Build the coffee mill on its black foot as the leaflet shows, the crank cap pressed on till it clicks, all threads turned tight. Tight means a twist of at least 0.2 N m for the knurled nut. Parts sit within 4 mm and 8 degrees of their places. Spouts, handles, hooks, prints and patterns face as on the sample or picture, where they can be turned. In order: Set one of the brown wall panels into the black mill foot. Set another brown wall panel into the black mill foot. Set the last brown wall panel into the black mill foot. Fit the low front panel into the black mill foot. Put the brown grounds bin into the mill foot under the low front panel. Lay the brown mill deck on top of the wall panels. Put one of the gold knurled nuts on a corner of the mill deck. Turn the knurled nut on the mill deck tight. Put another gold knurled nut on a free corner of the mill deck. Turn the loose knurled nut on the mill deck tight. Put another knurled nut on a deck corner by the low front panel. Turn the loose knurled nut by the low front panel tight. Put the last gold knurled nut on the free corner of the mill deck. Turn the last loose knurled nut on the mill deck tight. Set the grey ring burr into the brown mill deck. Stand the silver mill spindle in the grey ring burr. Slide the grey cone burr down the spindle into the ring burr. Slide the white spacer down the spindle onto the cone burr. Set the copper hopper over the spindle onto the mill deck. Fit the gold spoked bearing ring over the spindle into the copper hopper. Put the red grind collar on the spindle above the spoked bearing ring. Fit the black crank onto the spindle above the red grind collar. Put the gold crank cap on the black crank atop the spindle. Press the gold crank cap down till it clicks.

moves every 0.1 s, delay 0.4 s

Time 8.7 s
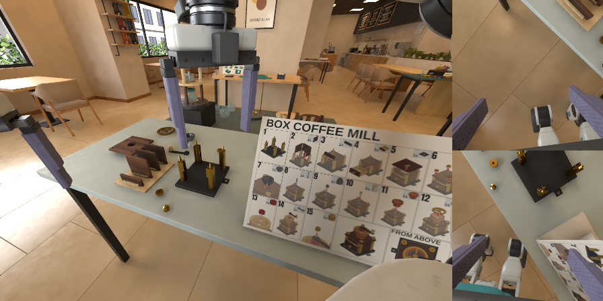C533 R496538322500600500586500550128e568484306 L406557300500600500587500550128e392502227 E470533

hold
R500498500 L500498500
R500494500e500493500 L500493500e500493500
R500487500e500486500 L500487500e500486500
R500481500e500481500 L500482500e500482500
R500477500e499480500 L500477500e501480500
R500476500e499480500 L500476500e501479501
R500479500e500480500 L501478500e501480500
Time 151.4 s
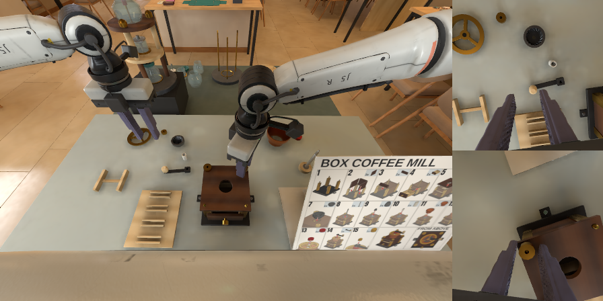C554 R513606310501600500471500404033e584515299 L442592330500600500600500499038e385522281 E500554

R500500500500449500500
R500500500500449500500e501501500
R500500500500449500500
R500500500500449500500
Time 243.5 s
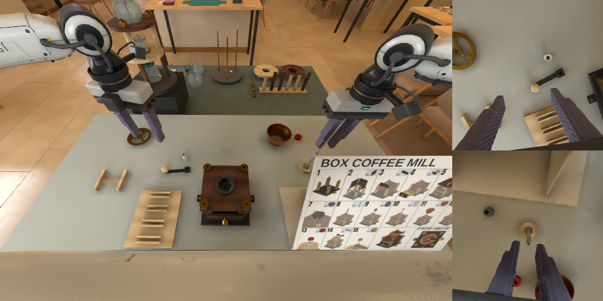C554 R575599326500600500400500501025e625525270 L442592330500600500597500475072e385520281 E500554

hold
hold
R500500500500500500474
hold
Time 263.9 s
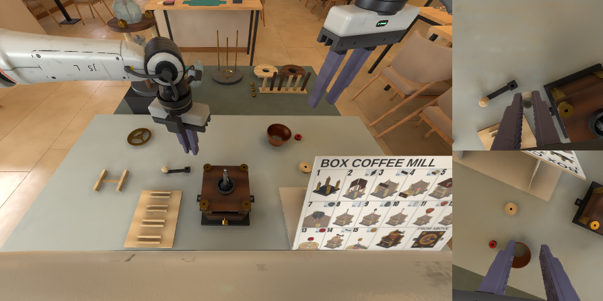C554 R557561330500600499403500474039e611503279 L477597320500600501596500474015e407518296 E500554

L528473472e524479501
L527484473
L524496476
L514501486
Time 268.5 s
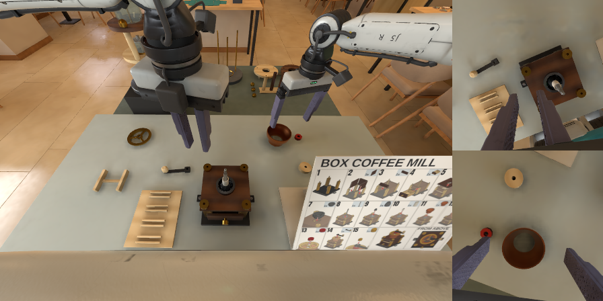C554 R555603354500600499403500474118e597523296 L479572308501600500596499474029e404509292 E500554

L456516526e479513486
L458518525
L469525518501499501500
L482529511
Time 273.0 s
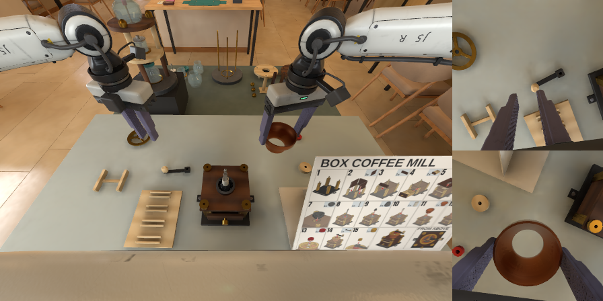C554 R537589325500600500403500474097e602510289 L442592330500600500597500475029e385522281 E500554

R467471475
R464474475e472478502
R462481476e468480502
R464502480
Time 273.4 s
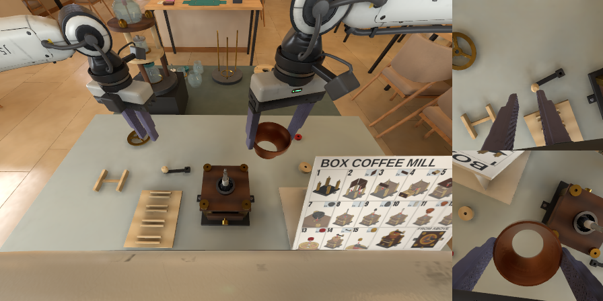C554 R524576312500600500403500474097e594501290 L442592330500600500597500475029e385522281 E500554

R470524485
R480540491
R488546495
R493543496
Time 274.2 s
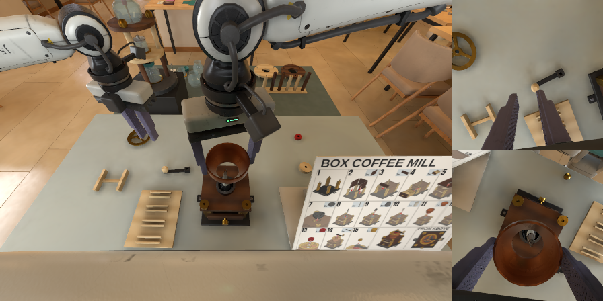C554 R500584297500600499403500474097e573501297 L442592330500600500597500475029e385522281 E500554

hold
hold
R501503500
R502507500500499500500
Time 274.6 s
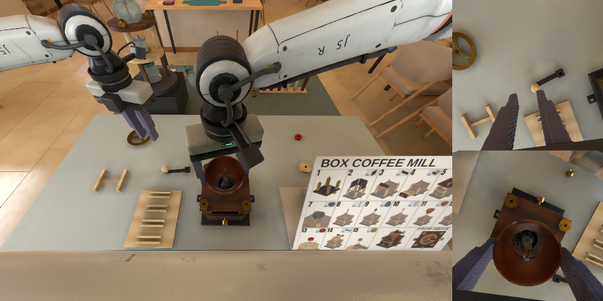C554 R499592296500600500403500474097e571503298 L442592330500600500597500475029e385522281 E500554

R501508500
R501507500
R500507500
R500506500
R500503500
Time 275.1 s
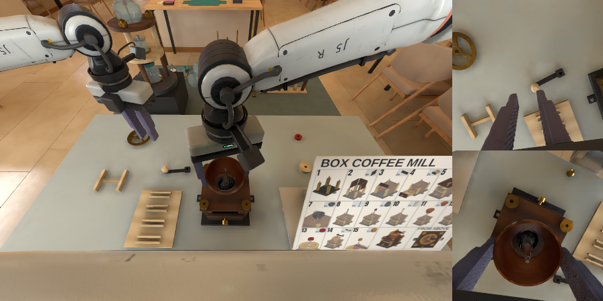C554 R500594297500600500404500474097e571504299 L442592330500600500597500475029e385522281 E500554

hold
hold
R500502500
R500505500500500500521
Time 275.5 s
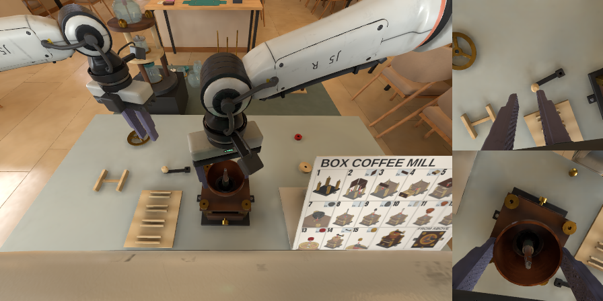C554 R500597296500600500404500473097e571505299 L442592330500600500597500475029e385522281 E500554

hold
R500501500
hold
hold
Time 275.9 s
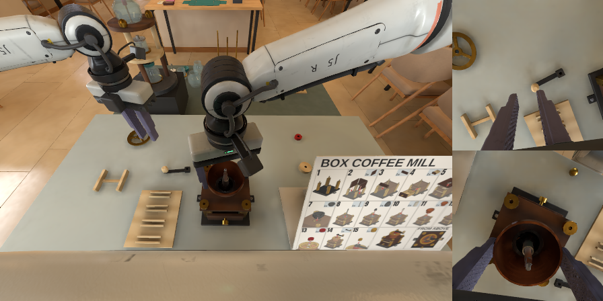C554 R500598296500600499404500474097e571506300 L442592330500600500597500475029e385522281 E500554

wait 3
R500489500 L491507508500497500540
R501477500 L482515518500493500540
R505468503 L475521524500490500540
R512464507 L472523527500489500540
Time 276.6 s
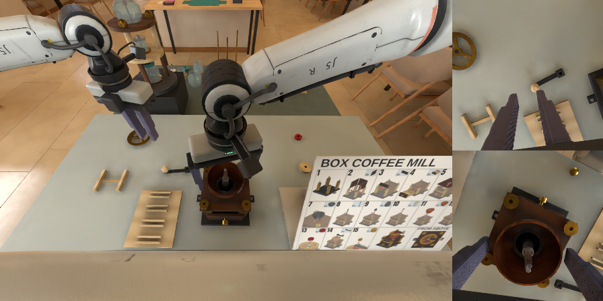C554 R500598296500600500404500474118e571506300 L442592330500600500597500475029e385522281 E500554

R523465514 L471524529500489500540
R534470520e534490485 L471525529501489500540
R541477524 L470525529501488500540
R543482525 L470524529501488500525
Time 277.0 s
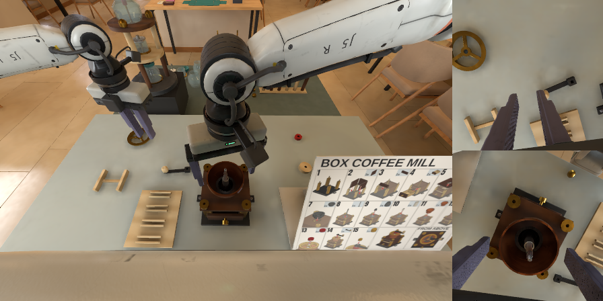C554 R502587297500600500404500473118e576501296 L433599338500600500599500486046e385527282 E500554

R543485525 L471524530501488501500
R544485526 L471523529501489501500
R544485526 L475520525501490500500
R544485526 L480516520501492500500
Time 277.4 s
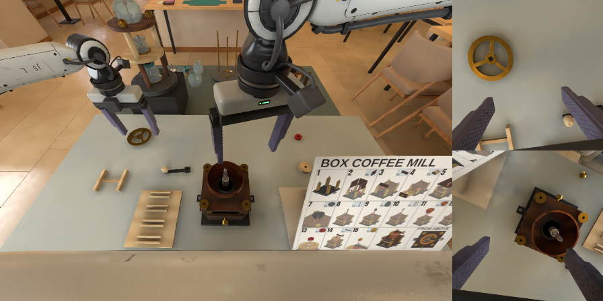C554 R517575307499600500404499473118e592499290 L420610351501600499600499504120e388532285 E500554

R544485526 L489509512501496501500
R543486525 L497503504
R538487522e511500490
R531490518
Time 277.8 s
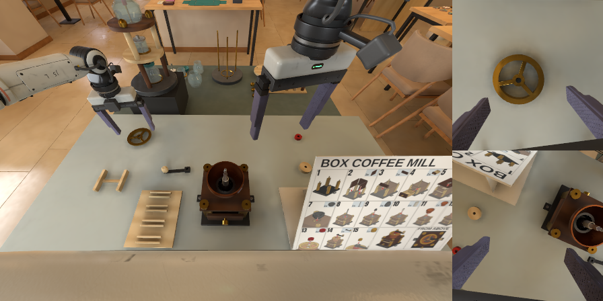C554 R536568318499600499404499473118e605502283 L408620362501600499598499520120e395538291 E500554

R517494511
hold
R500500500 L500500500
hold
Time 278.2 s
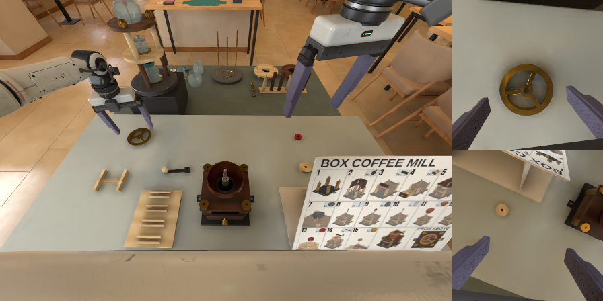C554 R554562329499600499404499473118e611503279 L406621364500600500598500522120e396539291 E500554

L500502500
L499512500
L499522500499499500500
L499525500
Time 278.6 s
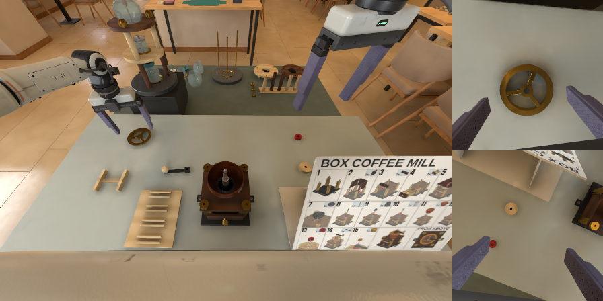C554 R557561330500600499404500473118e611503279 L406621364500600500598500522120e396538291 E500554

L499521501
L500512500
L500504500
hold
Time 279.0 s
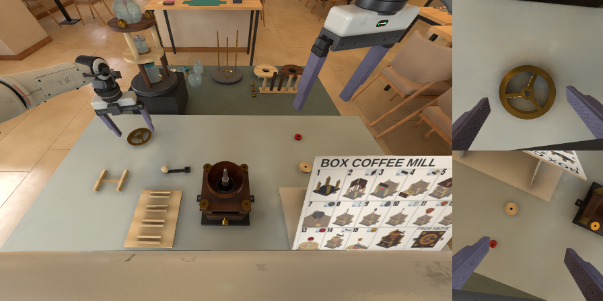C554 R557561330500600500404500473118e611503279 L406628364500600499597500523120e398543292 E500554

L499500500500500500460
L500500500500500500460
L500500500500500500460
L500500500500500500460
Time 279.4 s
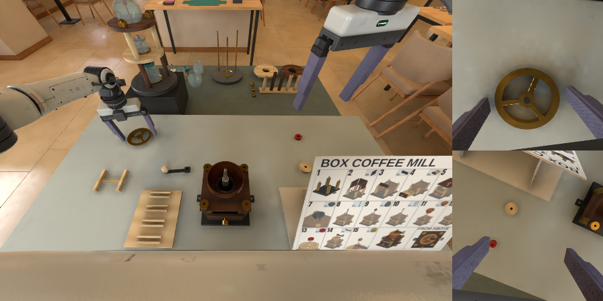C554 R557561330500600500404500473118e611503279 L406632364500600499597500523120e399544293 E500554

L500500500500500500490
L500500500500500500490
L500500500500500500490
hold
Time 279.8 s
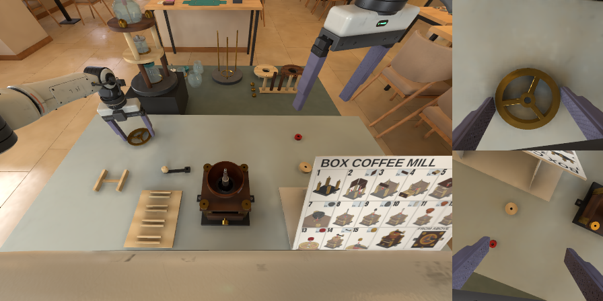C554 R557561330500600500404500473118e611503279 L406632364500600500597500523099e399544293 E500554

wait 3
L504486497e493489497
L510471493500499500500e486480493
L521467485500498499500e481478488
L532470477500497499500e481480487
L537473473500497500500e485482490
L538475472499497500500e491483492
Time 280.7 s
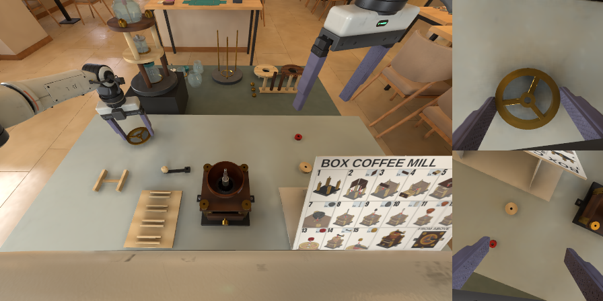C554 R557561330500600499404500473118e611503278 L408626363500600500597500524100e396540291 E500554

L538476472499497499500
L538475473499496499500
L539475473499496500500
L539476472499497500500
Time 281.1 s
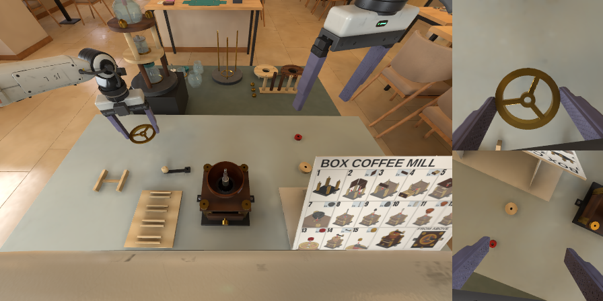C554 R557561330500600499404500473118e611503279 L423615352500600501596500528100e389532286 E500554

L539476472500497499500
L538475473500497499500
L538475473499497500500
L539476473499497500500
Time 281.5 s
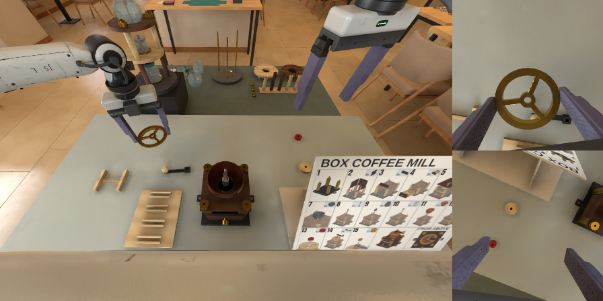C554 R557561330500600499404500473118e611503279 L440604339499600500594501533100e389526285 E500554

L538476473499496500500e514485508
L538475473500496499500e517482508
L538476472500497499500e520482509
L538476472499497500500
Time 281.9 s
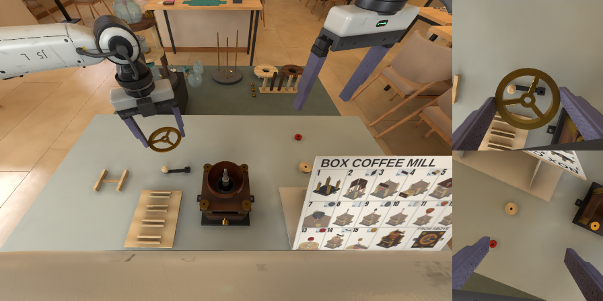C554 R557561330500600499404500473118e611503279 L457593327499600500593500538100e393521288 E500554

L538477472499497500500
L539480472500497499500
L540487471500496499500
L540496471500496500500e535488509
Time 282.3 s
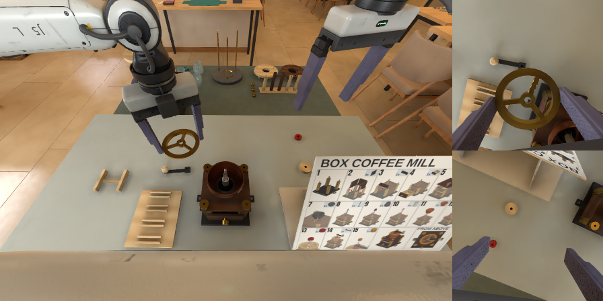C554 R557561330500600500404500473118e611503279 L474582315500600500590500543100e403513292 E500554

L536503474500497500500e534492508
L530505479499498499500e528496506
L517503488499499499500
L505500496
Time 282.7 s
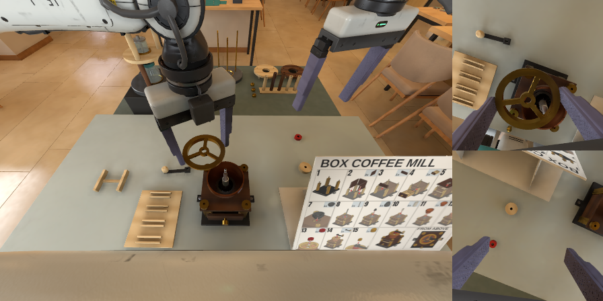C554 R557561330500600499404500473118e611503279 L492577302499600501588500548100e417507297 E500554

hold
hold
L500505501
L499511502
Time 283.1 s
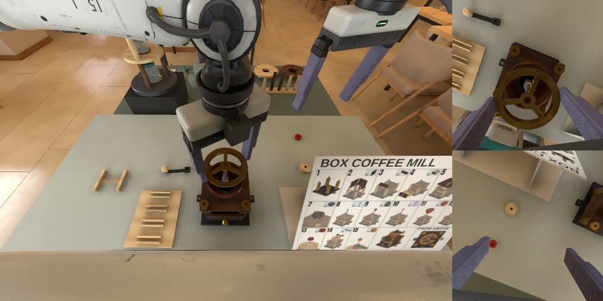C554 R557561330500600500404500473118e611503279 L500578296500600500587500550100e425505298 E500554

L499513501
L500513501
L500513500
L500512500
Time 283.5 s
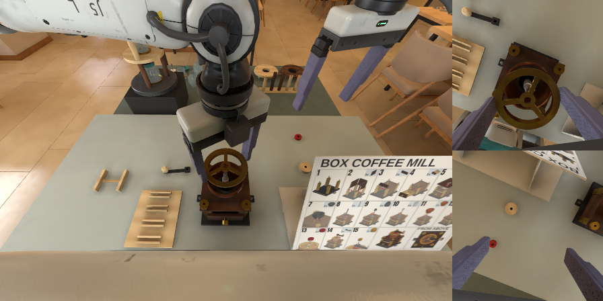C554 R557561330500600500404500473118e611503279 L500581296500600500587500550100e425507299 E500554

L500510500
L500508500
L500504500
hold
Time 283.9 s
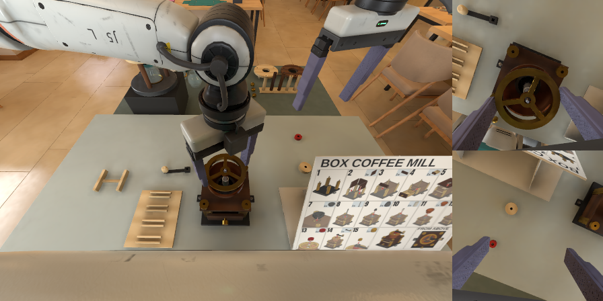C554 R557561330500600500404500473118e611503279 L500586296500600500587500550100e425510300 E500554

hold
L500504500
L500510500
L500511500
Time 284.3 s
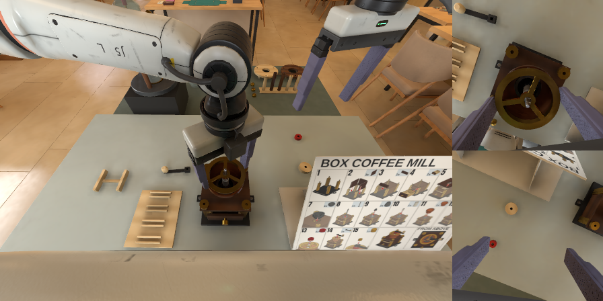C554 R557561330500600500404500473118e611503279 L500589296500600500587500550100e425511300 E500554

L500509500500500500521
L500505499
L500502500
hold
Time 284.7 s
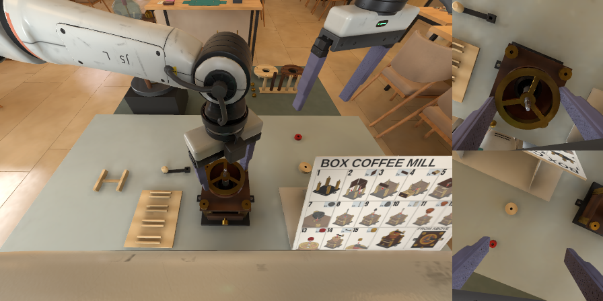C554 R557561330500600500404500473118e611503279 L500592296500600500587500550100e426513301 E500554

L500500500
hold
hold
hold
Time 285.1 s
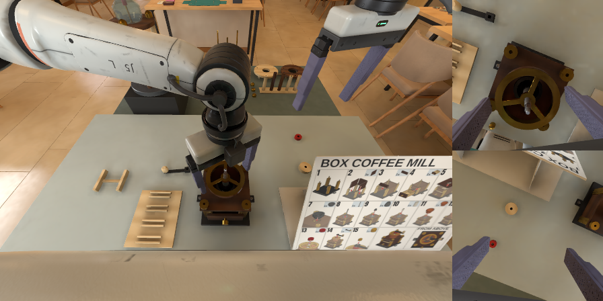C554 R557561330500600500404500473118e611503279 L500594296500600500587500550121e426514301 E500554

R505513508500500500460 L498489500
R510527515500500500460 L494479502
R513536519500501500460 L481481505
R514540522501500500460 L465488508e464494488
R515542524501500500461 L457495510
R515543524 L455501510
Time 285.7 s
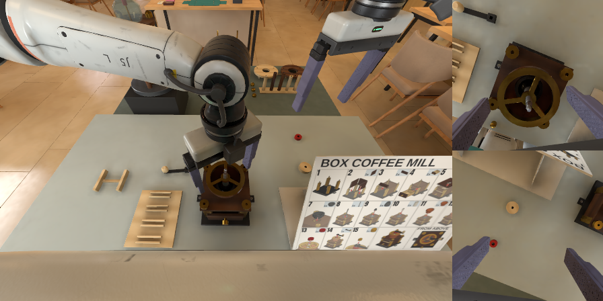C554 R559567333500600499404500473108e611506280 L498589297500600500587500550121e424511300 E500554

R515543524 L454504511
R515542523 L454505511
R515542523e491517512 L455506510
R515542524 L455507510e465507474
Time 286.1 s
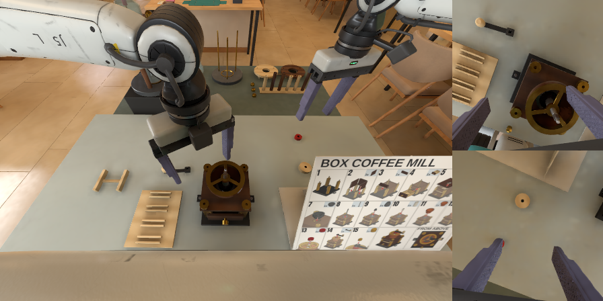C554 R566586344500600499403500474078e611515284 L481586301501600500587500550121e406511294 E500554

R515542524 L455508510
R515541523500501500500 L456508510
R513537520 L461508509
R510530517 L470506508
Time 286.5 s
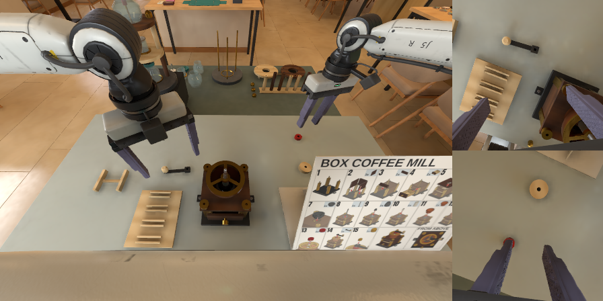C554 R573605354500600499403499474048e607523289 L461589305501600500587500550121e389516283 E500554

R506516510 L483503504
hold
hold
R500500500
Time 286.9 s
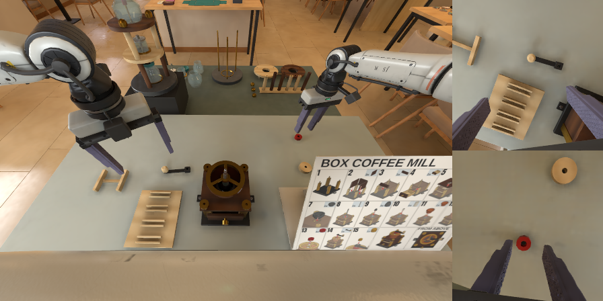C554 R579621363499600498403499475048e600534294 L444592309501600500587500550121e378521272 E500554

R500502500
R499512500501500499500
R498522500
R498524500
